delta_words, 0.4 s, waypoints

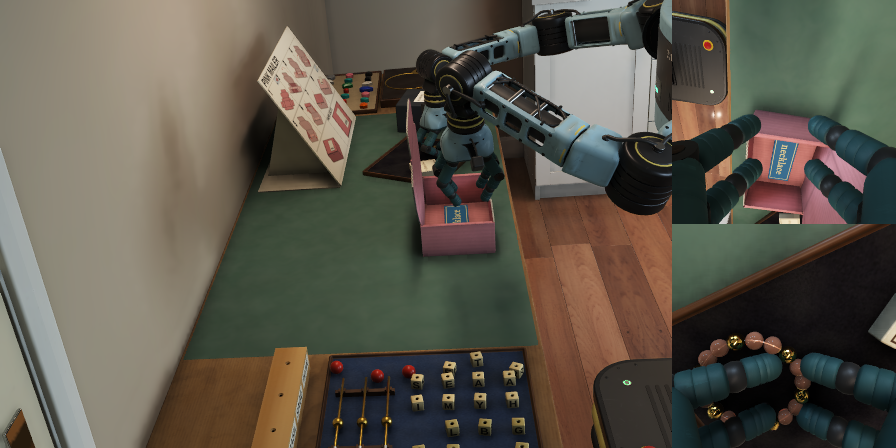R 152 840 1885, 0 100 0, -82 0 -57, 10, tips 19 -9 109, 19 17 108, -19 16 108, -19 -13 108. L 151 664 1340, 2 98 21, -100 3 -6, 32, tips 18 24 131, 19 -24 131, -19 -24 131, -19 24 131. Base. Camera 1640, -5 46 88, 99 11 0

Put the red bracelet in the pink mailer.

R up 5 away 1 close 10t500504497i500493496m500493496r500506497 L right 0 tipaway 0i500500500m500500500r500500500 B500500500
